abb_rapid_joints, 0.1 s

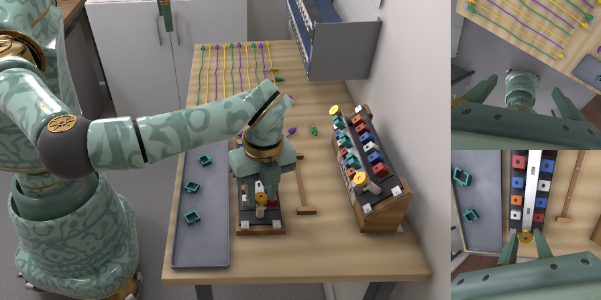R joints 107 70 -92 75 126 -111 127, 532 -532 84, 0 0 -100, 100 5 0, 32. L joints 136 21 -99 101 -94 105 -136, 457 48 228, 0 0 -100, 0 -100 0, 110. Torso joints 206. Camera 360 -968 625, 18 72 -67, 96 -27 -4
T_ROB_R: MoveAbsJ [107.0,70.3,-91.7,75.0,126.4,-110.5,127.3], vmax, fine, tool0;
T_ROB_R: g_MoveTo 32.1;
T_ROB_L: MoveAbsJ [136.0,20.6,-99.1,101.4,-94.0,105.4,-135.7], vmax, fine, tool0;
T_ROB_L: g_MoveTo 110.0;
Set_torso [205.7];

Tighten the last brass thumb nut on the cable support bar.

T_ROB_R: MoveAbsJ [104.2,70.2,-87.9,74.9,126.0,-111.9,102.0], vmax, fine, tool0;
